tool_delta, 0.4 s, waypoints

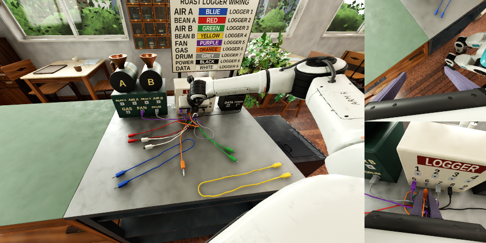R 40 411 576, -7 79 61, 99 0 11, 14. L -468 281 -50, 10 97 24, 93 0 -36, 128. Base. Head -29 40. Camera 1302, 0 64 77, 100 0 0

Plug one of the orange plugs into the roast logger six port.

R505500504500500500486 L500500500
